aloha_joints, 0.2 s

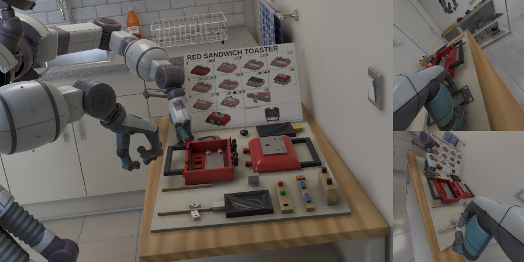R joints 97 93 -71 133 90 -51 -2, 516 -342 181, 0 0 -100, 75 67 0, 3, tips 24 41 134, 27 75 135, 9 54 93. L joints 102 67 -97 120 85 -38 -24, 583 194 11, 7 0 -100, -32 95 -2, 25, tips 24 -27 133, 25 -89 136, 9 -56 79. Torso joints 434. Base. Camera 740 -1639 754, -6 93 -35, 99 2 -11
[1.789, 1.177, -1.693, 2.100, 1.491, -0.656, -0.422, 0.21, 0.024, -0.027, 0.133, 0.025, -0.089, 0.136, 0.009, -0.056, 0.079, 1.687, 1.628, -1.247, 2.324, 1.577, -0.885, -0.038, 0.03, 0.024, 0.041, 0.134, 0.027, 0.075, 0.135, 0.009, 0.054, 0.093, 0.434, 0.000, 0.000, 0.000]

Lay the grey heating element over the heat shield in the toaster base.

[1.789, 1.176, -1.693, 2.099, 1.491, -0.656, -0.422, 0.21, 0.024, -0.027, 0.133, 0.025, -0.090, 0.136, 0.009, -0.055, 0.086, 1.687, 1.627, -1.247, 2.324, 1.578, -0.885, -0.038, 0.03, 0.025, 0.041, 0.134, 0.026, 0.076, 0.135, 0.009, 0.054, 0.092, 0.434, 0.000, 0.000, 0.000]
